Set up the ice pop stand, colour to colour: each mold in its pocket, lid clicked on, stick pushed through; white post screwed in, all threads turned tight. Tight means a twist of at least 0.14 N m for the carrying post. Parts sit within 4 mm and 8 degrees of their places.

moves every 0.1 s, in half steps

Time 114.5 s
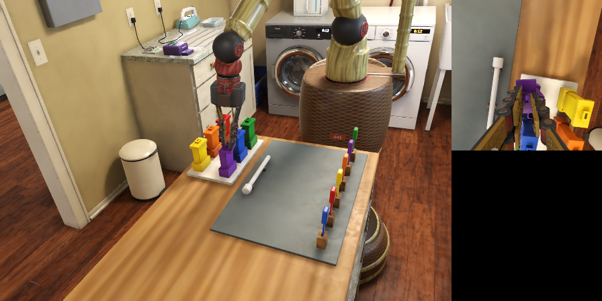C532 R489638489491600498405492530013e558511552

R488516549501534504500
R496514524501516502500
hold
R502494501
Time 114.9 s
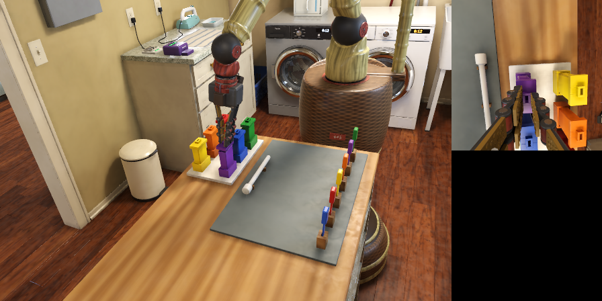C532 R487641496490599500411491545013e557510554

hold
hold
R505500503
R507506502
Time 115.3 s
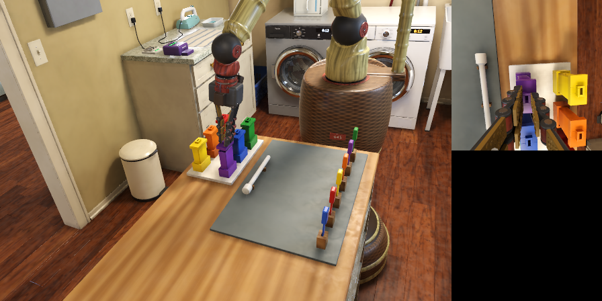C532 R487641496490599500411491545013e558510554

R504506501
hold
R498498501
R498496501
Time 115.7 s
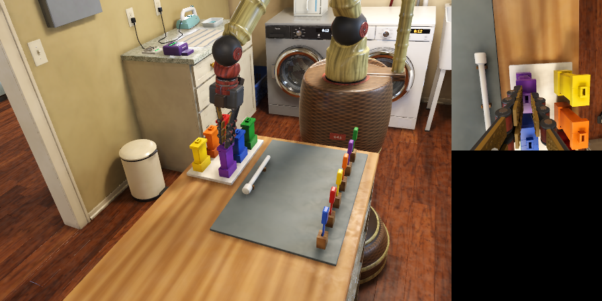C532 R487642496490599500411491545013e557511554

R500498500
R502502501
R502504501501500496500
R501502502501500489500
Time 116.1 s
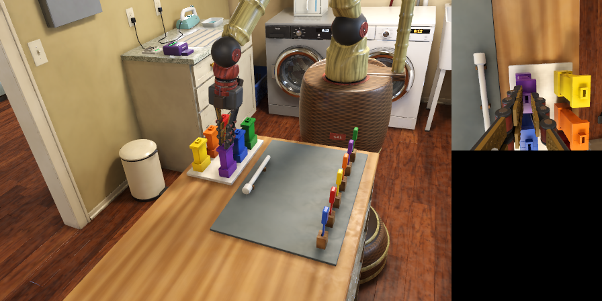C532 R486643496491600500411492545013e556512553

R499500502500500485500
R501502502500500485500
R503508503500500492500
R505516503
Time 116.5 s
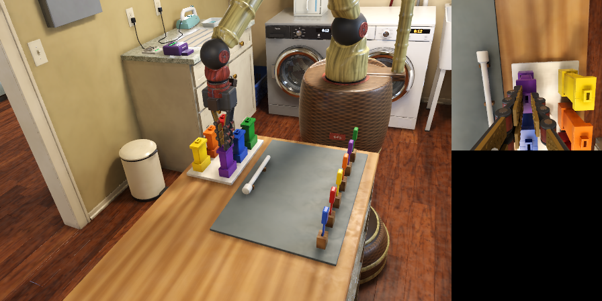C532 R486644496500600500411500545013e552515552

R507522504500500500500
R507526504
hold
R505524505
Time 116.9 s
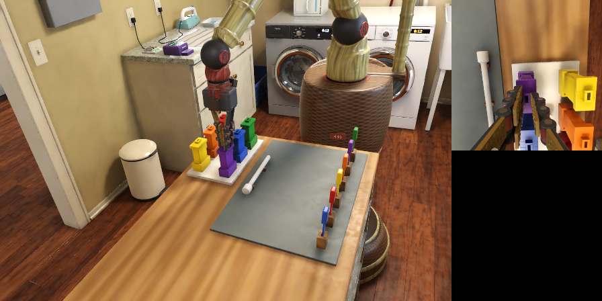C532 R486644496500600500411500545012e551515552

R505512503
R503500503
R503496503
hold
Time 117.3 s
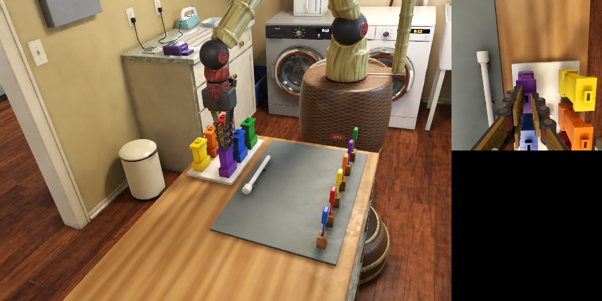C532 R486644495501600500411500545013e551515552

R505496503
hold
hold
hold
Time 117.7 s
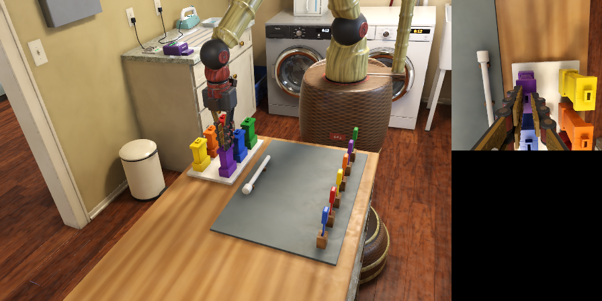C532 R486644496500600500411500545013e552515552

hold
R502496501500500500515
hold
hold
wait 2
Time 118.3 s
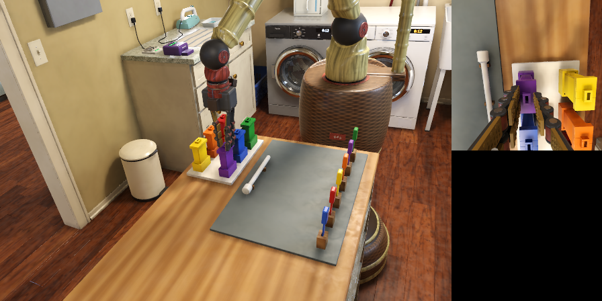C532 R486644496500600500411500545026e552515552

hold
R509482496
R521452484
R544440462
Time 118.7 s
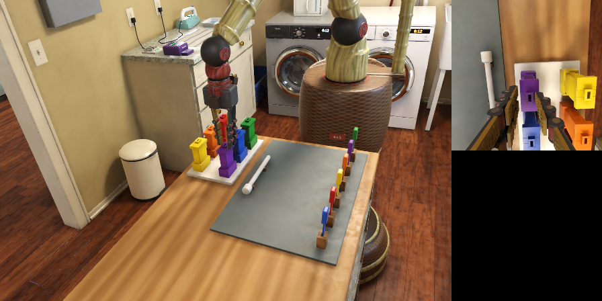C532 R487640494501600500411500545028e554513553

R572454434
R590478417
R594490409
R592494410
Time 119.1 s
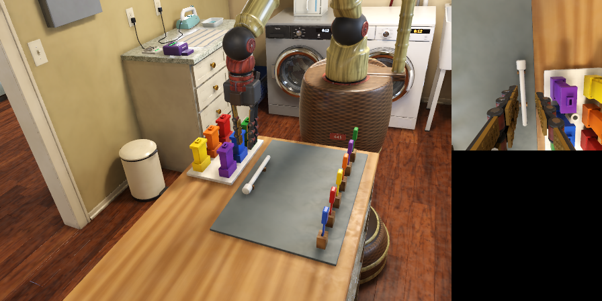C532 R505634477500600501411499545028e563511547

R593494414
R593494414
R593492412498498499500
R593492412
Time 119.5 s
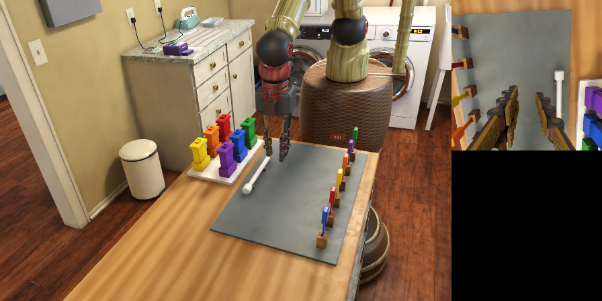C532 R522633460500600501411499545028e571513537

R593494414
R593496414
R591496414
R576506427
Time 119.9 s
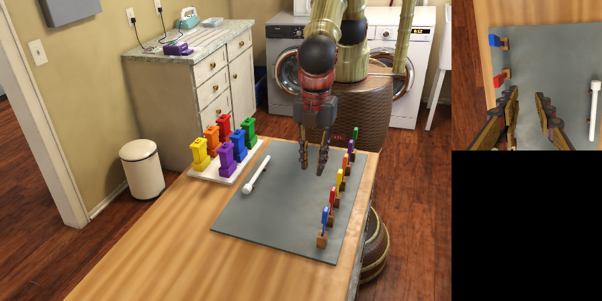C532 R545633437500600501410499544028e579518526

R553520449
R528522474
R508508492
hold
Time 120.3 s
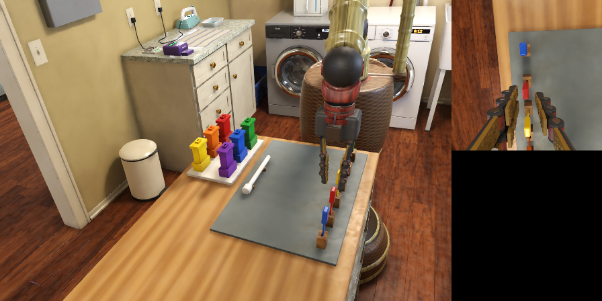C532 R553637429500600501410499544028e582522521

hold
R499498504
hold
hold
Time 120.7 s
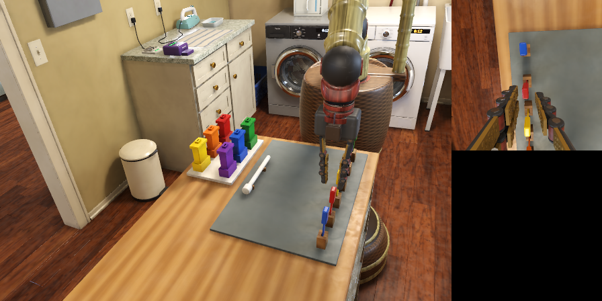C532 R553637430500600501410500544028e582522521

R497498503
hold
R497498505
hold
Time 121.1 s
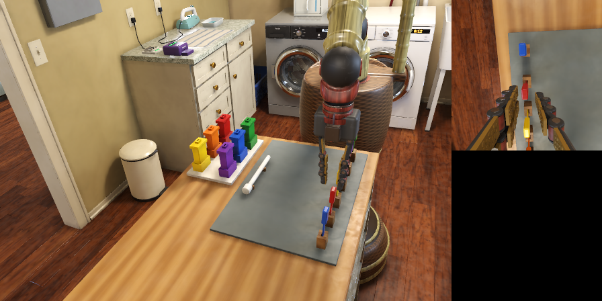C532 R553637430500600501410500544028e582522521

hold
R499512502
R499530502
R501538504
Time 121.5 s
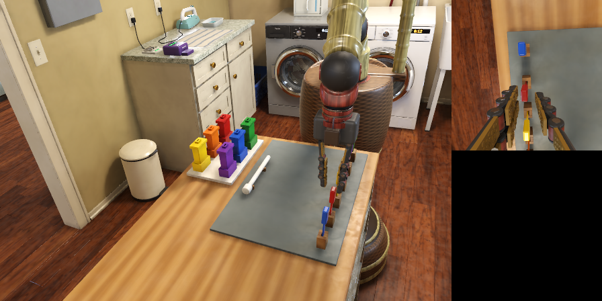C532 R553641430500600501410500544028e581524520

R501534502
R499526504
R499516504
R499504502
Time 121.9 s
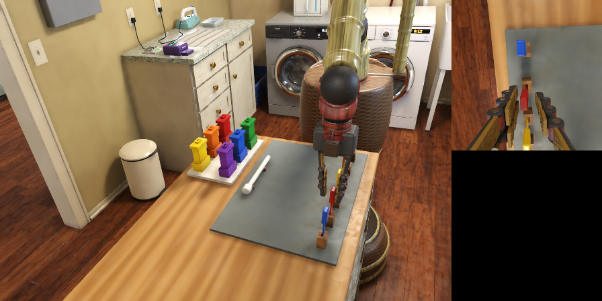C532 R553647430500600501410500544028e581526518

hold
hold
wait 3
R499494504
hold
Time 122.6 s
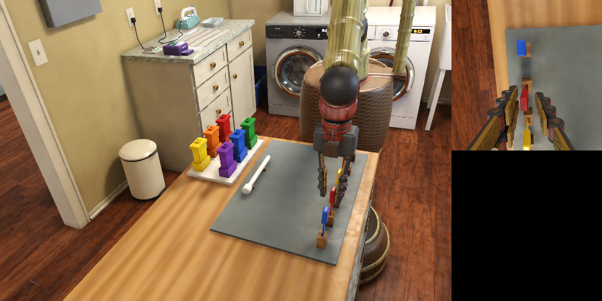C532 R553647430500600501410500544028e581526518

hold
hold
R499496502500500500472
hold
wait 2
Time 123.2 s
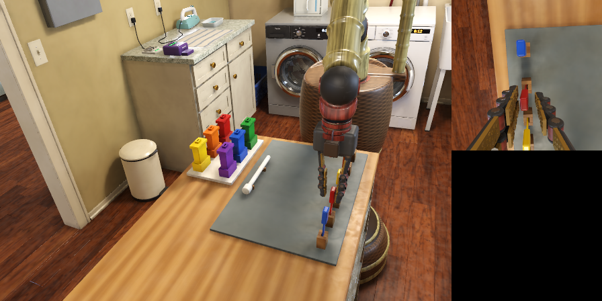C532 R553647430500600501410500544024e581526518

hold
hold
hold
hold
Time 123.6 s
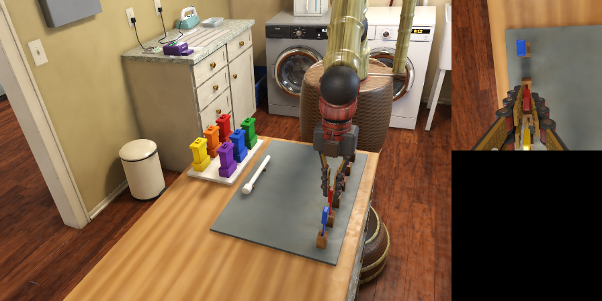C532 R553647430500600501410500544011e581526518

R499492502
R499460504
R498426509
R483408531
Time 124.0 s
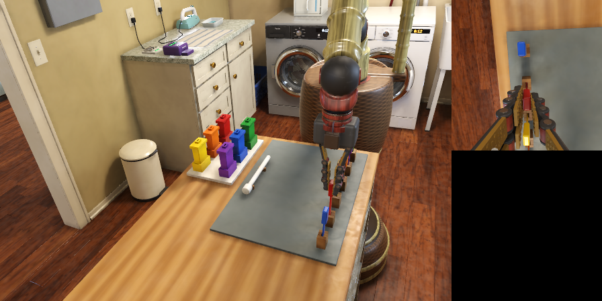C532 R553640430500600500410500544011e582522521

R466414560
R448436586
R438462603
R434478610
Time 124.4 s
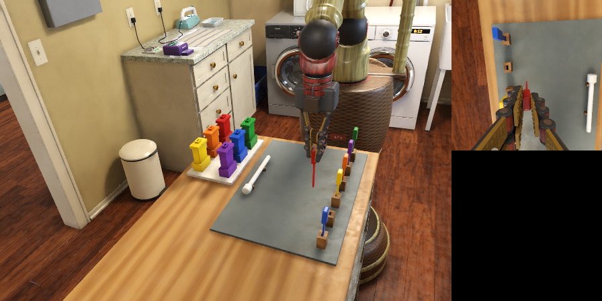C532 R543626447501600500410501544011e580510535

R435480608
R436480610
R436482610
R436480610
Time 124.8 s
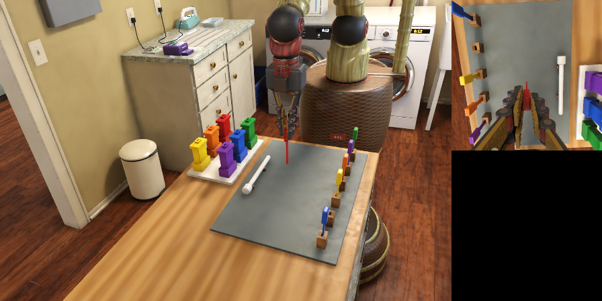C532 R529622470501600499410501544011e577502550

R436480612
R434480612502502501500
R434482610
R436482610
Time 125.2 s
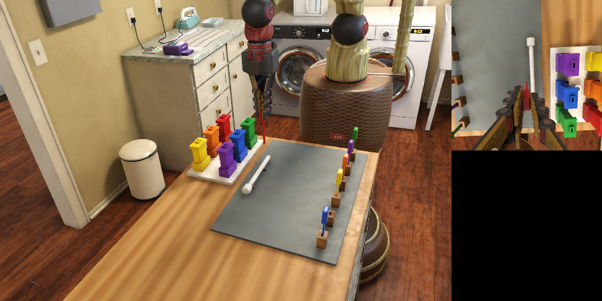C532 R515618494501600499411501545011e575497564

R436480610
R436480610
R436480610
R436480610
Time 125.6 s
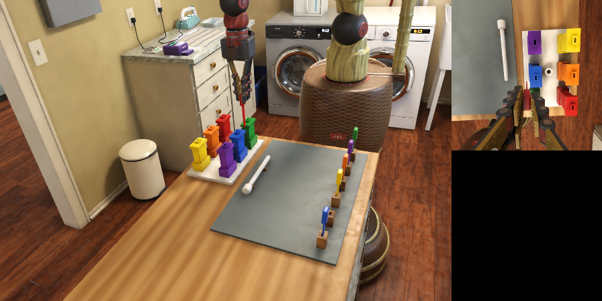C532 R500614518501600499411501545011e574494575

R437480609
R437486607
R440496602
R456518576
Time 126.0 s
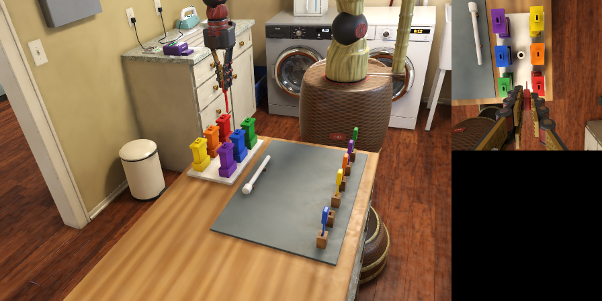C532 R488612539501600499411501545011e570494582

R474534544
R490526517
R499506504501500502500
R504496501
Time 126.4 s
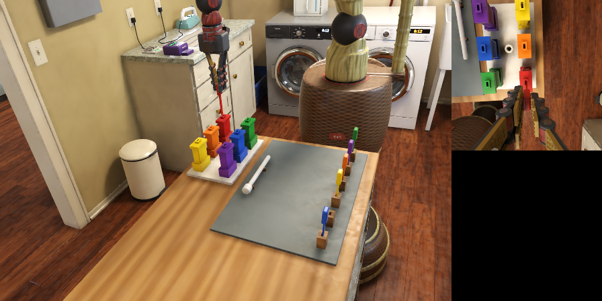C532 R483618547500600500411501545011e567495583

hold
hold
R501498502
hold
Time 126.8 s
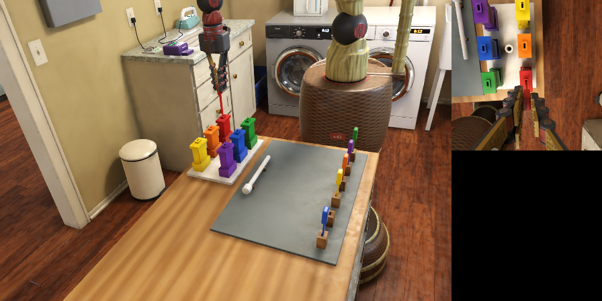C532 R483617547500600500411500545011e567495583

R504498499
hold
hold
hold
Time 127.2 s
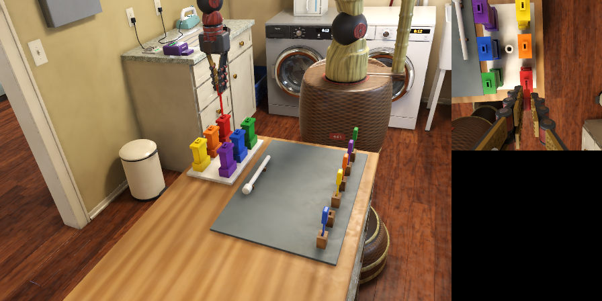C532 R483618547500600500411500545011e567495583

hold
R503500503
R503502503
R502504501
R502502501
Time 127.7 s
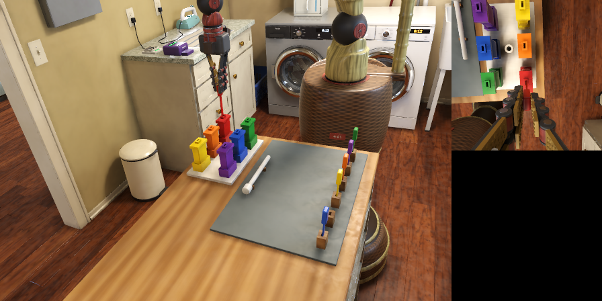C532 R483619547500600500411500545011e567495583

R504502501
R504502501
R502502501
hold
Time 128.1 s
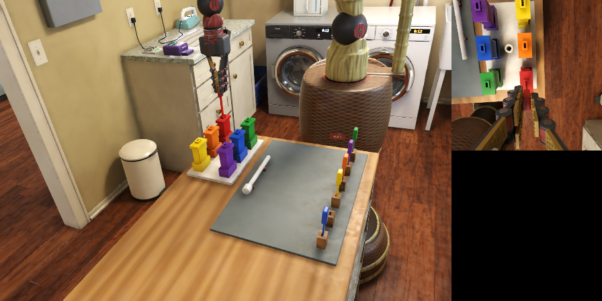C532 R484620547500600500411500545011e566496582

hold
R502510501
R502526501
R504550501
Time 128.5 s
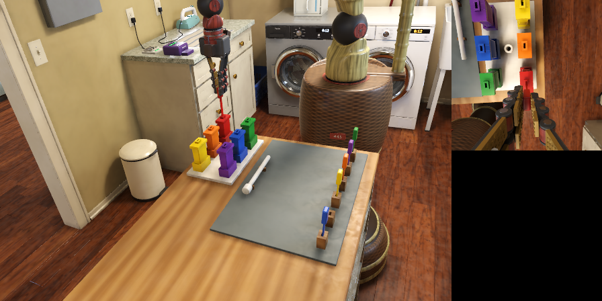C532 R483621547500600499411500545011e565496582

R504570501
R504576501
R505572503
R505560503
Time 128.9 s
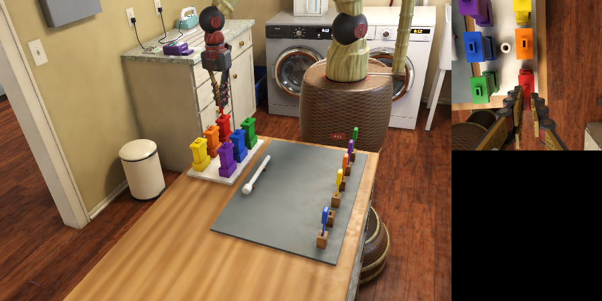C532 R483634547500600500411500545011e560500580

R507548502
R507534502
R507524504
hold
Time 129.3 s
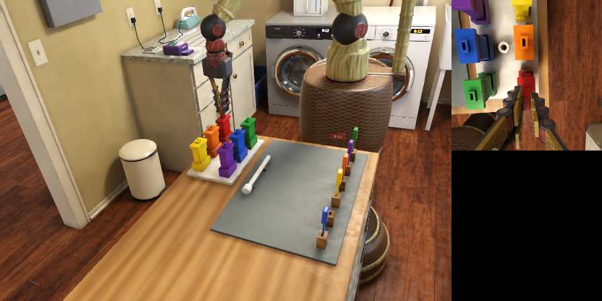C532 R484639547500600499411500545011e558502579

R505520503
R505512503
R503504503
hold
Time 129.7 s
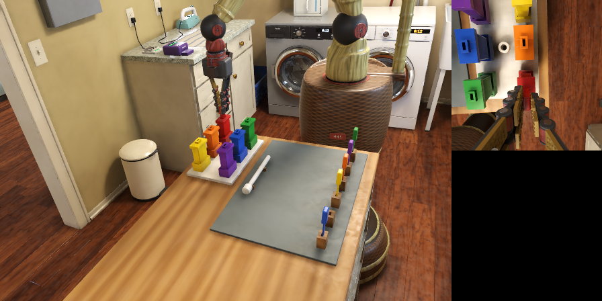C532 R484639547500600500411500545011e558502579

hold
R505502503
Re488496493
hold
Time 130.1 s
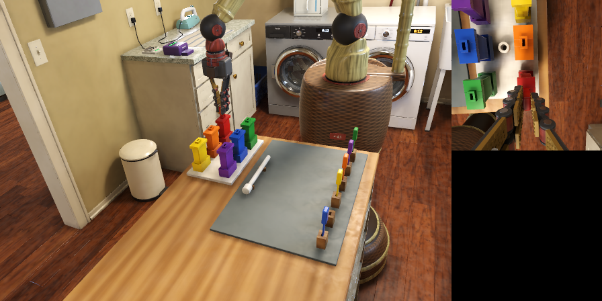C532 R483639547500600499411500545011e558502579

hold
R502496501
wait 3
R504496501500500500517
hold
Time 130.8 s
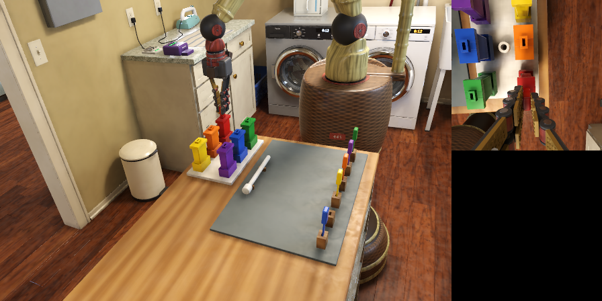C532 R483638547500600500411501545011e558501579

hold
hold
hold
hold
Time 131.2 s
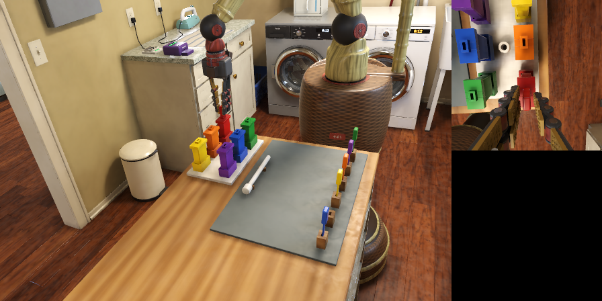C532 R484638547501600500411501545026e558501579

hold
hold
R502496501
R502470501
R506436500
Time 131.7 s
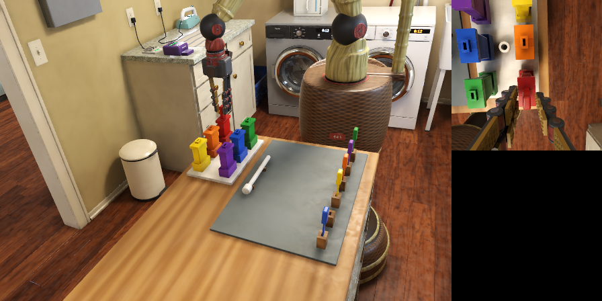C532 R483636547501600500411501545028e559500579

R533432475
R570452443
R590478419
R597496411
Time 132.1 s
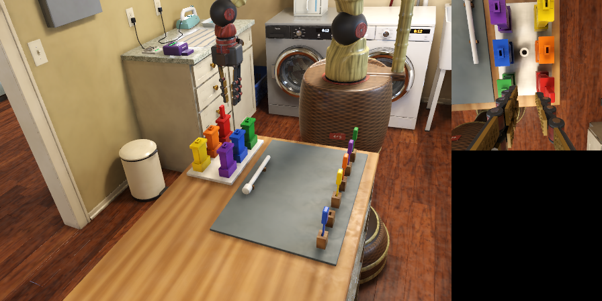C532 R495626536500600500411500545028e570495578

R597506411
R597506413
R597506413
R599506412
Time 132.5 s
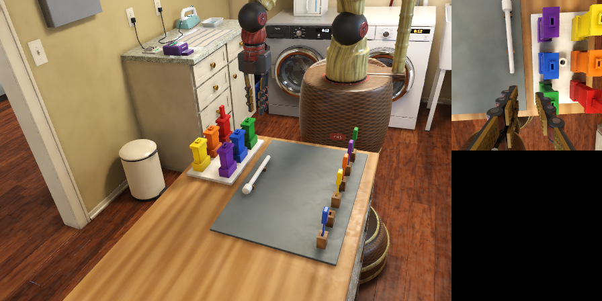C532 R516628516500600501411499545028e578494573

R599506410
R599506410
R599508410499498498500
R599508412
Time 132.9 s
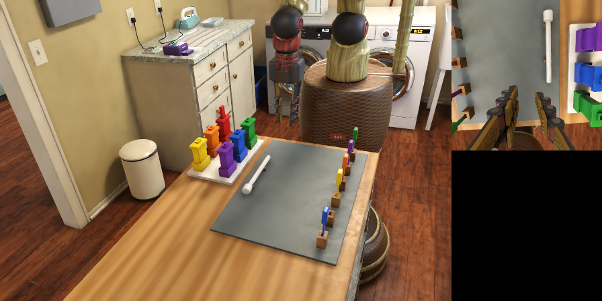C532 R537629497499600501411499545028e584495565

R599506412
R597506411
R597508413
R593510414
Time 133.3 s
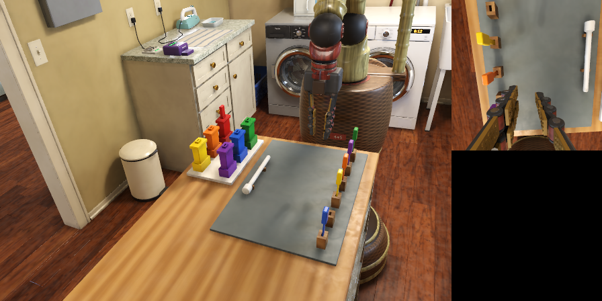C532 R558631477499600502410498544028e590498554

R575520431
R550532454
R526524479497500497500
R507508494
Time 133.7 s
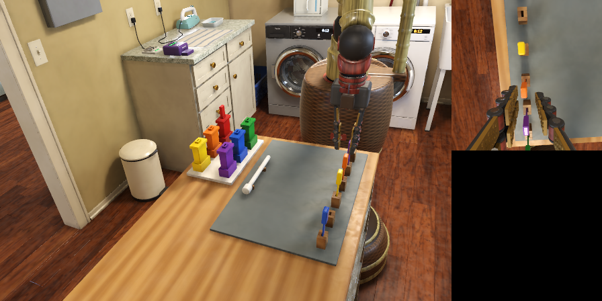C532 R571637466500600502410499544028e593502546

hold
hold
R499514502
R498532501
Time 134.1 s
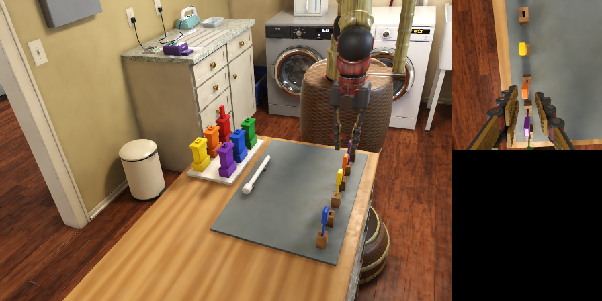C532 R570637466500600501410500544028e592503545

R498540501
R499534502
R499524504
R499514504
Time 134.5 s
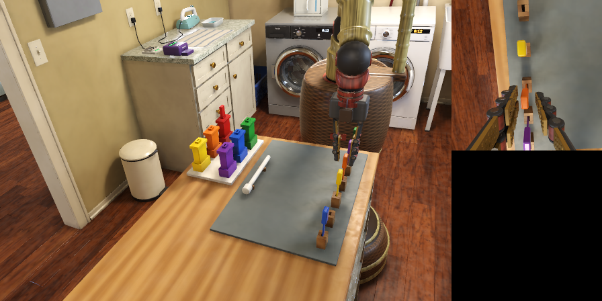C532 R570646466500600501410500544028e591506541

R499506504
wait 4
R499496502
hold
hold
R499496502500500500472
hold
hold
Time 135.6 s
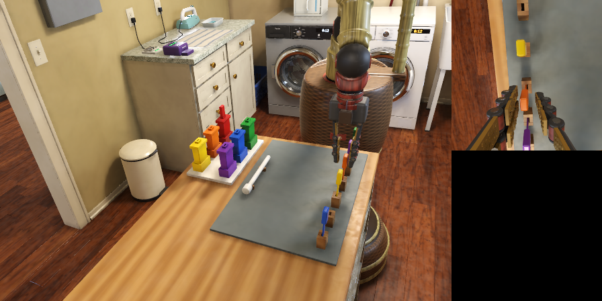C532 R570647466500600501410500544028e591506541

hold
hold
hold
hold
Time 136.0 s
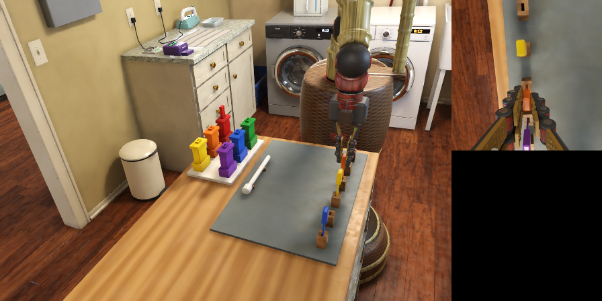C532 R570647466500600501410500544012e591506541

hold
hold
hold
R499476502
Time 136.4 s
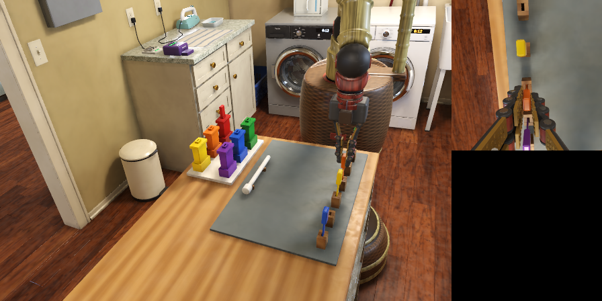C532 R570647466500600501410500544011e591506541

R499438502
R481410515
R453406535
R420424552
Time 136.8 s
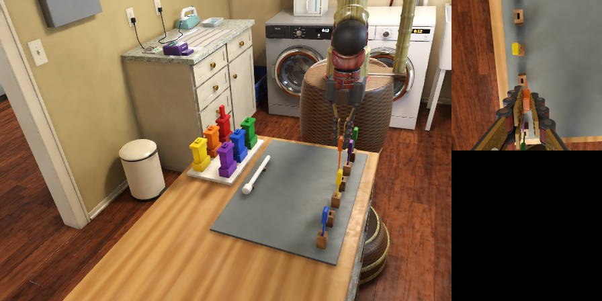C532 R568634467500600500410500544011e591499550

R398450562
R388470568
R387478573
R387478573
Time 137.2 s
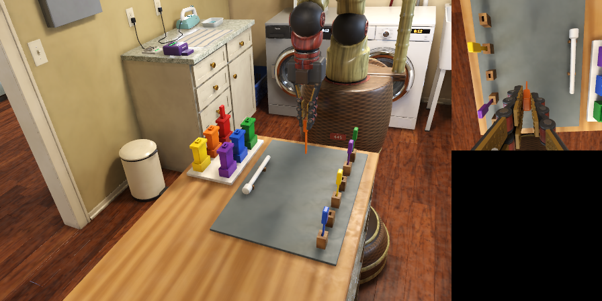C532 R543623483502600500410501544011e585496560

R387476575
R387476573501502504500
R387476573
R387478573
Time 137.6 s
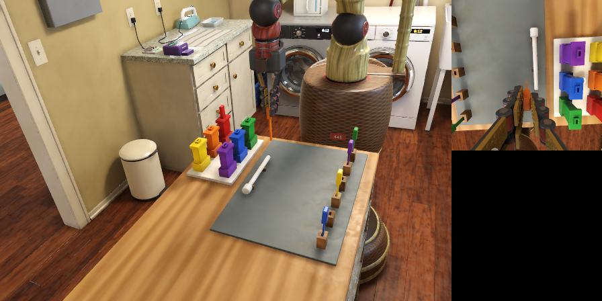C532 R519618498501600499411501545011e578495567

R387478573
R389478572
R389476572
R389480572
